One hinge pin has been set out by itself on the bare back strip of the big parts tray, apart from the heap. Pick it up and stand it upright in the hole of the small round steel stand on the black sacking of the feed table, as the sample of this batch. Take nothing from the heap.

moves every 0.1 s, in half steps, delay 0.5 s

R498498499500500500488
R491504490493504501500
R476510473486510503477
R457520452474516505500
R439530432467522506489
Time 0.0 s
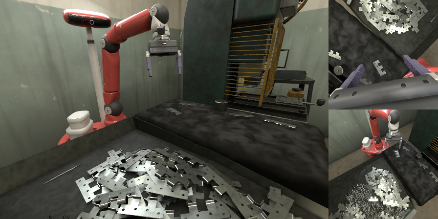C520 R500521407507596474403501477110e428485473

R424542422462528508500
R411550415465532507488
R404556416469534507500
R403558420474536505489
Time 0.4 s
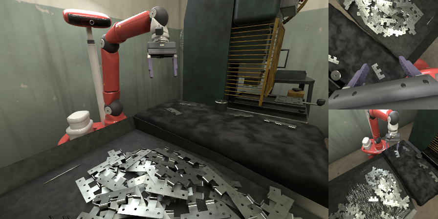C520 R497522404504595468402498481086e427485473

R403560424479536504500
R403560426481536503488
R403562426484536502500
R404562429485534500500
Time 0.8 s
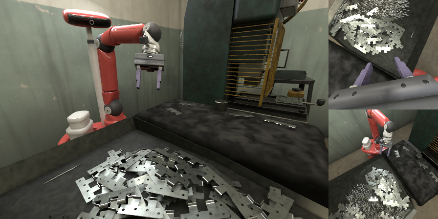C520 R481531388491584446400491503063e420484475

R403562431485532500500
R402562432485530500500
R410558440487528499500
R418554447487526499500
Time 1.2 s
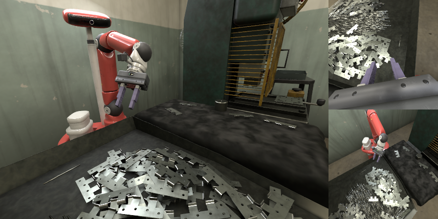C520 R461544372473575439405490530040e421484474

R432546455490522498500
R447540466493518497500
R464532477494512498500
R477526487496508499500
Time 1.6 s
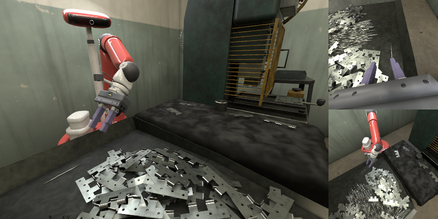C520 R441557358459568439414494551040e427485468

R489516496
hold
hold
hold
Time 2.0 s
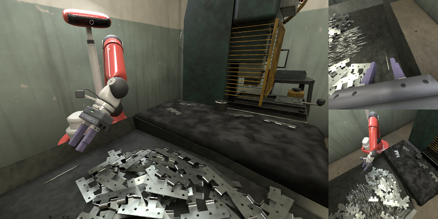C520 R428566350451565442423499564040e435488459

hold
hold
hold
hold
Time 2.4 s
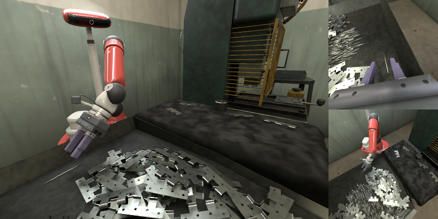C520 R425570348450565442424500565040e437489456

R499496502
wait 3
R493508495
R487516490500500500495
R482526486500498500500
R482530486498498499490
R485534490
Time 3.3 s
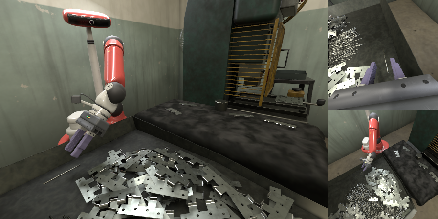C520 R425569349450565442424500565040e437489457

R490530494500498500494
R494526498
R496520499500500500494
R498516499
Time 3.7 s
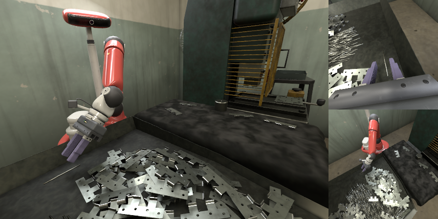C520 R423573346451565442424500565029e438490454

R500510500
hold
hold
R499498502500500500483
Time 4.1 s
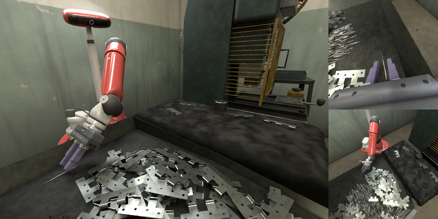C520 R421579345451565442423500564017e441492451

hold
hold
hold
hold
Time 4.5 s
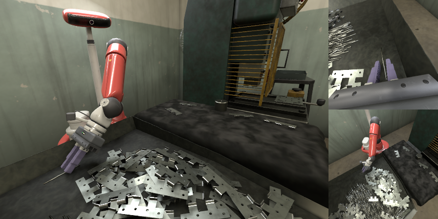C520 R421581345451565442423500564017e443493450

hold
R510478502497502497500
R523454507495502491500
R545432516490506483500
R562424527488510476500
R581418539487512469500
R593418548487512462500
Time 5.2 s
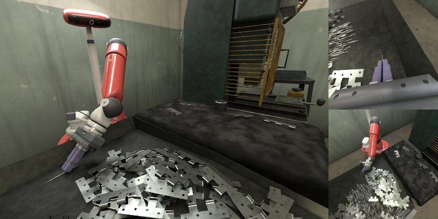C520 R421581345451565442423500564002e443493450

R600428557490514459500
R606436562494514457500
R610448564496514457500
R614456565498514456500
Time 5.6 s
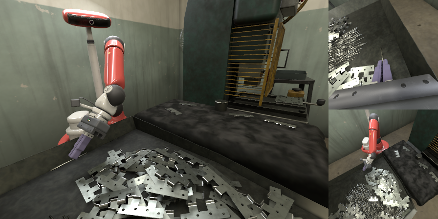C520 R429570348456566440427512567002e437489457

R619466568501514455500
R621472568503514456500
R621476568503516456500
R621480568505516457500
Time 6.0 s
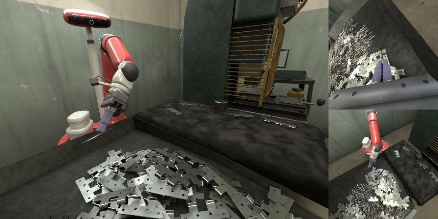C520 R450555359469572438440536572002e428485468

R619480569506516457500
R620478572508516458500
R617476573508516458500
R618476576509516456500
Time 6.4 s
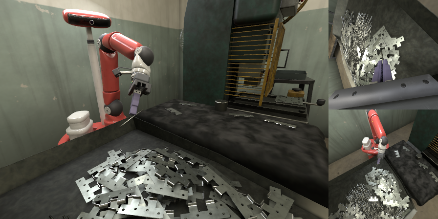C520 R474547372487579440462552576002e425485472

R616474577512516455500
R616472577515516457500
R616472577518514455500
R616476577520514456500
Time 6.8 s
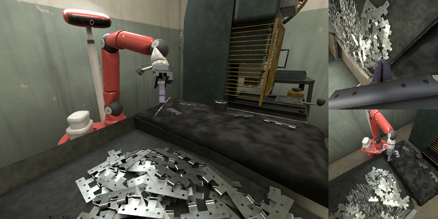C520 R499543386504582443489557581002e428485473

R618480578522514457500
R616488575525514458500
R608498569526514461500
R593506563526512467500
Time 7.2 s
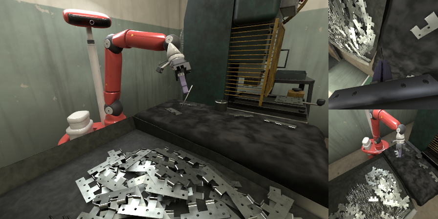C520 R524537402523582448516550585002e433486473

R573512553523510475500
R556516544521508480500
R536518529514506486500
R519516516509504493500
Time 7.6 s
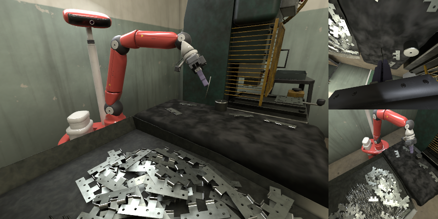C520 R548534417542580457537528588002e442487474

R508510507
hold
hold
hold
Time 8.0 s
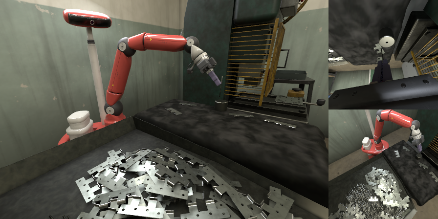C520 R565536429554577466548505588002e450490474

hold
hold
hold
R496498499
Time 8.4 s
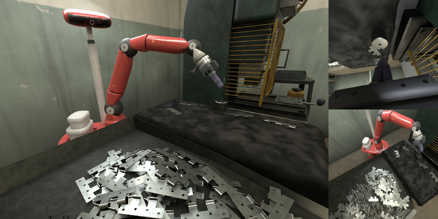C520 R568539431556576468549500587002e451491474

R497498497501500498500
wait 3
R498508499499500502500
R498516499
R498520499499500502500
R498514499
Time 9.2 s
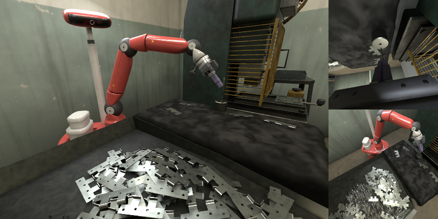C520 R568539431557576468549500587002e451490474

R498514499
R498518499
R498524499
R498528499
R498528499
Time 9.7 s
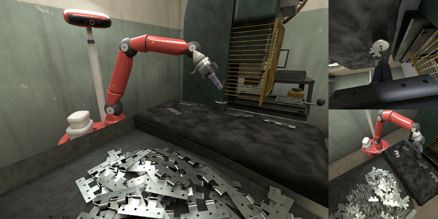C520 R568541431556577468549501587002e451491474

R500524500
R498518499
R498512499
hold
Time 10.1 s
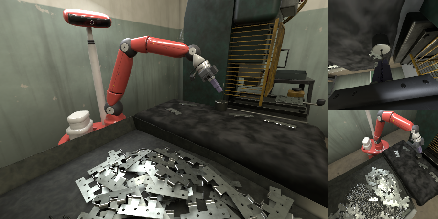C520 R568545430556577468549501587002e452491474

hold
hold
R500500500500500500527
hold
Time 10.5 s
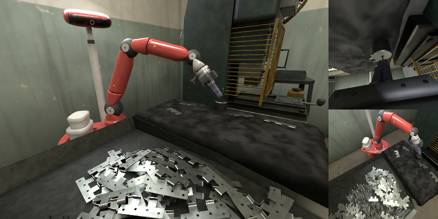C520 R568551430555577468549501587002e453491474

hold
R498498499
hold
hold
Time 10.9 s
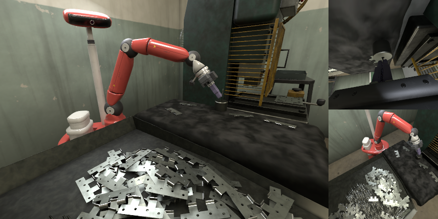C520 R568552430555577468549501587002e453491474

R493492501500500500510
R484480507
R475464514
R467452519
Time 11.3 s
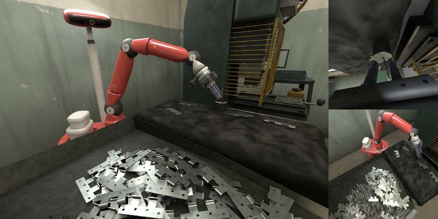C520 R568552430555577468549501587029e453491474

R461446521
R459444522
R462448519
R471460514
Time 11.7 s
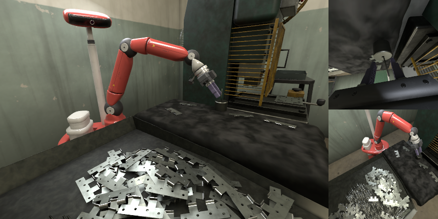C520 R566549431555577468549501587039e451490474

R481476510
R491490505
hold
R501498498
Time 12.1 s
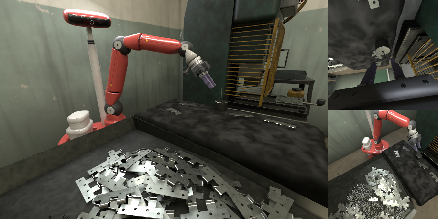C520 R558539436556577468549501587039e442487476

hold
hold
R498498499
hold
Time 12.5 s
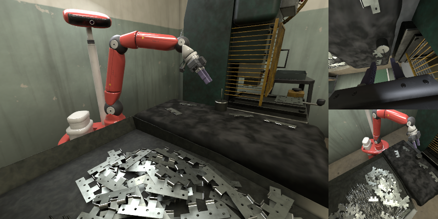C520 R555534438555577468549501587039e438486477

hold
hold
hold
hold
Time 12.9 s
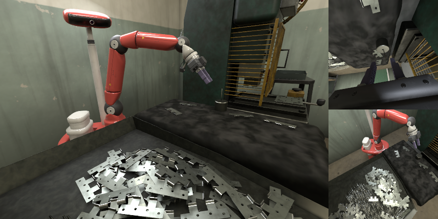C520 R555534438555577468549501587039e438486477

hold
hold
hold
hold
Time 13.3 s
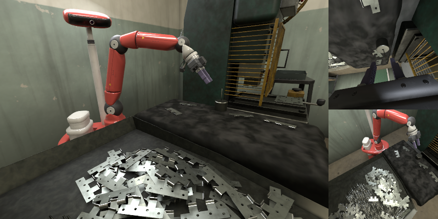C520 R555534438555577468549501587039e438486477

hold
hold
hold
hold
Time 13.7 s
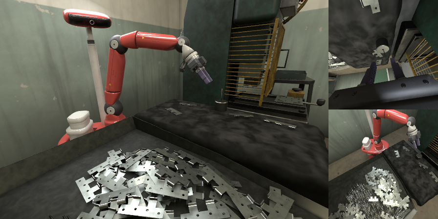C520 R555534438555577468549501587039e438486477

done
